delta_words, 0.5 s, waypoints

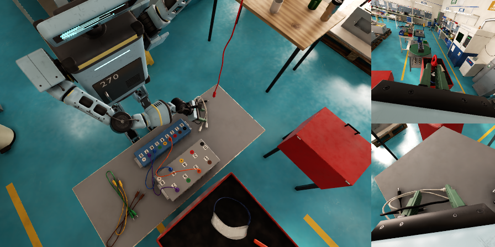R 124 1076 507, 70 71 7, 11 -2 -99, 60. L 123 248 478, 41 28 -87, -90 0 -43, 11. Base. Camera 1149, 1 92 39, 100 -2 0

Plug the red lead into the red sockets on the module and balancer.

R left 25 up 29 near 4 tipaway 0 L right 0 close 11 B500500500
